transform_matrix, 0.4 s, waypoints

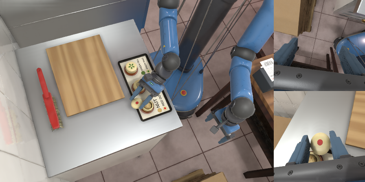R 601 -2 971, 79 -10 -60, -13 -99 0, 46. L 503 333 981, 12 3 -99, -49 -87 -9, 94. Base. Camera 955 122 1986, -36 -14 -92, -58 81 10
right matrix: 0.596 -0.125 0.793 0.601 -0.074 -0.992 -0.101 -0.002 0.800 0.002 -0.600 0.971; gripper: 0.046
left matrix: 0.861 -0.494 0.123 0.503 -0.501 -0.865 0.032 0.333 0.090 -0.089 -0.992 0.981; gripper: 0.094
base: 0.000 0.000 0.000

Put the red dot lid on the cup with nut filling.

right matrix: 0.597 -0.117 0.794 0.571 -0.069 -0.993 -0.095 0.038 0.800 0.002 -0.601 0.966; gripper: 0.045
base: 0.000 0.000 0.001
